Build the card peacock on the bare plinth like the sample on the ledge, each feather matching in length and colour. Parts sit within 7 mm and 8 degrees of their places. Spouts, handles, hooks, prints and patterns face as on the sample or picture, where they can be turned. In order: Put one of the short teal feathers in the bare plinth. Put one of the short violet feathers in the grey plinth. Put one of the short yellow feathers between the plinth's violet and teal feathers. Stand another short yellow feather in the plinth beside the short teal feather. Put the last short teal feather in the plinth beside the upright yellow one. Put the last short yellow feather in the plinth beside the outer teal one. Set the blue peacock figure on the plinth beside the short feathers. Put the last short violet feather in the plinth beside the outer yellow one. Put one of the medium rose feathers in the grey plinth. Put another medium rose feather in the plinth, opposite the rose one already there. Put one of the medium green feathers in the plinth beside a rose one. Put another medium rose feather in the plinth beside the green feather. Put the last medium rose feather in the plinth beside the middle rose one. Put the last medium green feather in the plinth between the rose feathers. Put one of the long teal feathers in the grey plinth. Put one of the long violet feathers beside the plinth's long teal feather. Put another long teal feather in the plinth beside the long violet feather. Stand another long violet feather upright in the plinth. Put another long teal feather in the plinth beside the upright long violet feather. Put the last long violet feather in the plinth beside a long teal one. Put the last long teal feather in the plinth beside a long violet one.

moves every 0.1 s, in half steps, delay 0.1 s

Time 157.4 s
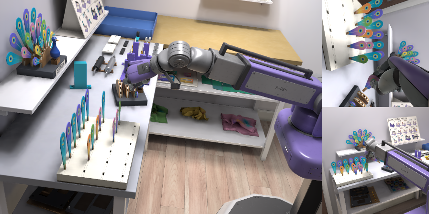C531 R493641522483574565405506468000t515542622i524556621m506553623r492528564l483531556e551607506

R494540570508498500500
R495528548
R495518530
R500510516
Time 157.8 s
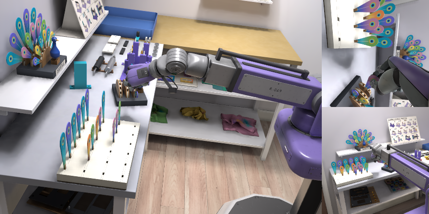C531 R492648534482570569406507467000t515542622i524556621m506553623r492528564l483531556e551612513

hold
hold
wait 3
R500498500
hold
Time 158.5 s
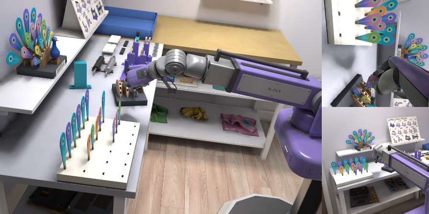C531 R491650536482570569406507467000t515542622i524556621m506553623r492528564l483531556e551614515

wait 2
R500502504
R498504506
R496506508
R498504508
